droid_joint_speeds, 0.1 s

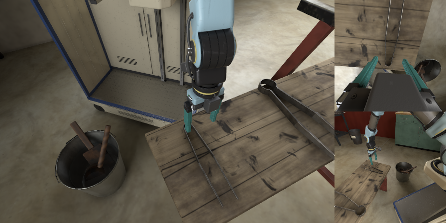R joints 52 48 -5 99 7 33 -16, 476 -586 644, 0 0 -100, -71 -71 0, 73. Torso joints 509. Camera 512 -897 1090, -25 56 -79, 94 35 -5

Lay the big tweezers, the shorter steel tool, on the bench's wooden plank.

done
